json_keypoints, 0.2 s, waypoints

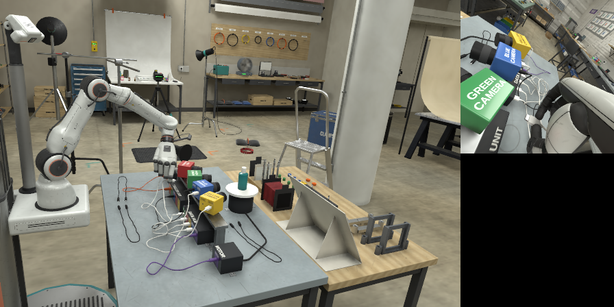R 557 40 151, -3 -3 -100, -26 -97 4, 2, tips 24 50 155, 26 82 157, 9 64 90, -15 61 80, -31 59 73. Base. Camera 189 -1510 836, 38 87 -31, 92 -38 8
{"arm": {"points": [560.7, 44.3, 271.2, 559.9, 50.9, 150.9, 554.3, 29.9, 151.7], "thumb": [24.1, 50.0, 154.6], "index": [26.3, 82.2, 156.5], "middle": [9.3, 63.9, 89.9], "ring": [-14.6, 60.9, 79.8], "little": [-31.1, 58.8, 72.8]}, "base": [0.0, 0.0, 0.000]}

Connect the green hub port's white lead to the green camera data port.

{"arm": {"points": [589.9, 38.1, 273.2, 589.6, 43.5, 152.9, 584.5, 24.1, 153.7], "thumb": [27.3, 75.5, 141.4], "index": [30.6, 57.0, 141.1], "middle": [9.3, 63.9, 88.9], "ring": [-14.8, 61.2, 78.7], "little": [-31.0, 58.9, 72.0]}}
